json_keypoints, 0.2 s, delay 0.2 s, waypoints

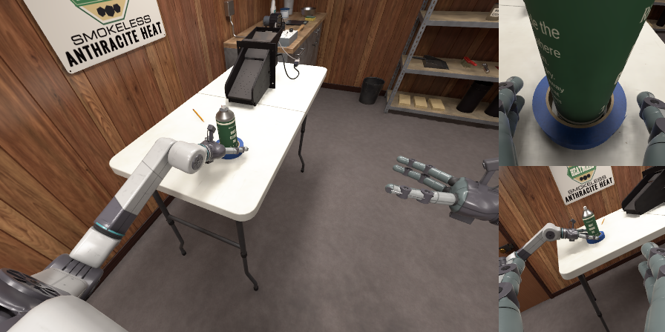R 538 -102 196, 22 97 -7, 92 -23 -31, 126, tips 0 -75 146, 12 74 147, -12 74 147. L 667 399 36, 88 1 -47, 1 -100 0, 126, tips 0 72 146, 12 -72 147, -12 -74 146. Camera 134 37 539, 64 33 -70, 42 -91 -5
{"right": {"points": [511.8, -218.7, 204.9, 470.8, -85.1, 219.2, 605.3, -118.7, 173.3], "thumb": [0.0, -74.9, 145.6], "index": [11.5, 73.6, 146.7], "middle": [-11.5, 73.6, 146.7]}, "left": {"points": [560.7, 397.9, 92.1, 667.6, 326.4, 35.6, 665.7, 472.5, 35.9], "thumb": [0.0, 72.2, 145.8], "index": [11.5, -72.5, 146.7], "middle": [-11.5, -74.2, 146.3]}}

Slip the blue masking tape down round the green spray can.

{"right": {"points": [511.4, -218.7, 204.7, 470.4, -85.1, 219.1, 605.0, -118.7, 173.4]}, "left": {"points": [509.9, 398.8, 144.7, 615.7, 325.9, 87.9, 615.6, 472.0, 88.0], "thumb": [0.0, 75.5, 146.0], "index": [11.5, -74.3, 146.5], "middle": [-11.5, -74.7, 146.3]}}
